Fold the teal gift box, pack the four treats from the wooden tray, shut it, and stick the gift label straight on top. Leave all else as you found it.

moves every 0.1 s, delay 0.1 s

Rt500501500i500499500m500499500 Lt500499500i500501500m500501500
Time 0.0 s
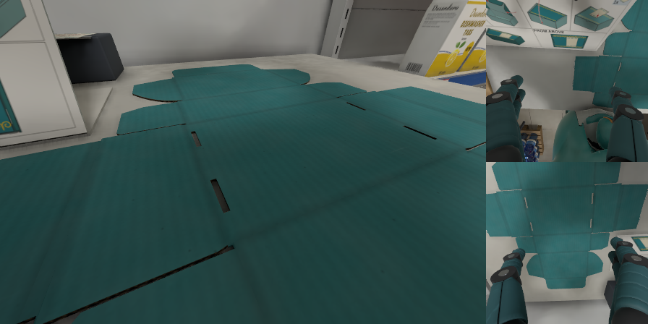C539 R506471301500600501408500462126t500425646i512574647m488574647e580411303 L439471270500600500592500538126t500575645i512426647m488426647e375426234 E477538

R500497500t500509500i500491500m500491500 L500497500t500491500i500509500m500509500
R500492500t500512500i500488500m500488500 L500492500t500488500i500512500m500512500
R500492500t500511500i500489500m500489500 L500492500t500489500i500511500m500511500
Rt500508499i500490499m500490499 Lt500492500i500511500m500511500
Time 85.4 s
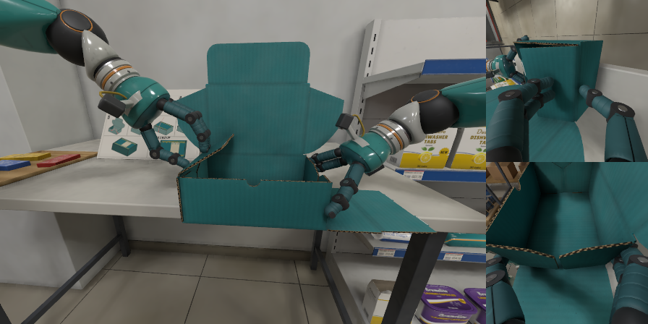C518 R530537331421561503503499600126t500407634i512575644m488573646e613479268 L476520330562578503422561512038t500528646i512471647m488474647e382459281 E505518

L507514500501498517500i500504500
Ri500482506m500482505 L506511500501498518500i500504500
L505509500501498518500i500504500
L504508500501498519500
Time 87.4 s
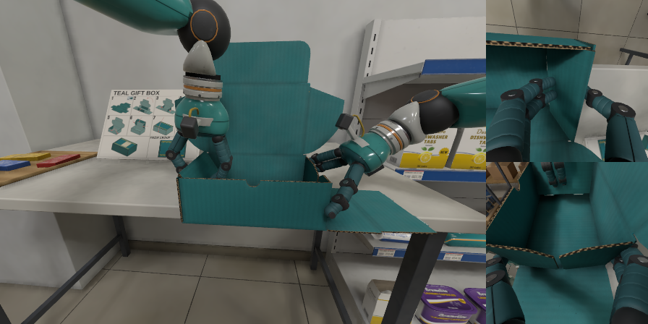C518 R530537331421561503503499600126t500406634i512575644m488572646e613479268 L477532330488598513401487506029t500524645i512476646m488478646e418448299 E505518

L496508500t500496499i500504499m500504499
L496507500500500499500
L496508500500500498500t500498500
Rm500485504 L495509500499500497500m500503500
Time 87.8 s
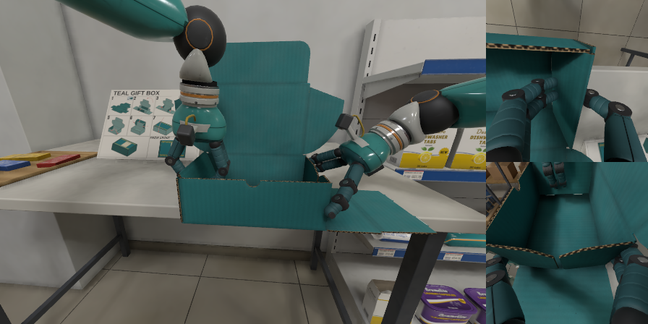C518 R529537331421561503503499600126t500406634i512575644m488572646e613479268 L477534330490599513401489506024t500520644i512478645m488480645e416450299 E505518

L494509501499501497500
L494508501500501495500
L495506500500501492500
L495505500501501490500i500502500
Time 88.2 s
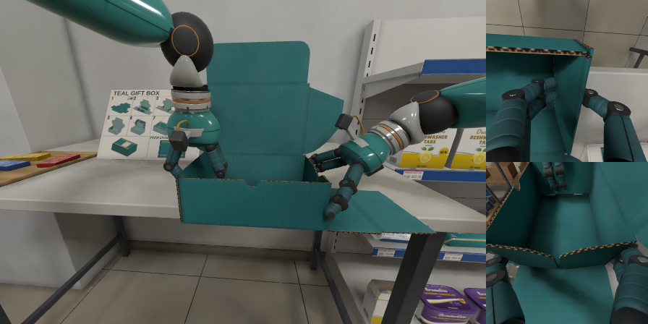C518 R529537331421561503503499600126t500406634i512575644m488573646e613479268 L476536330499599514400498508023t500520644i512478645m488480646e410451298 E505518

L495505500501501492500t500499500i500503500m500504500
Lt500498499i500504500m500505499
Lt500497499i500505499m500506499
R500500501500500500500 L500500501500500500500t500497499m500507499
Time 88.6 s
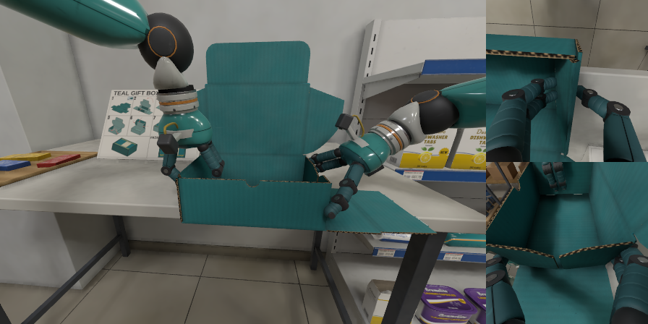C518 R529537331421561503503499600126t500406634i512575644m488573646e613479268 L476536330507599515401505509022t500518644i512478646m488479646e406452296 E505518

Lt500497499i500506499m500507498
Lt500494498i500507499m500509498
L499501500t500493498i500507499
R501501500 Lt500491497i500508498m500509498
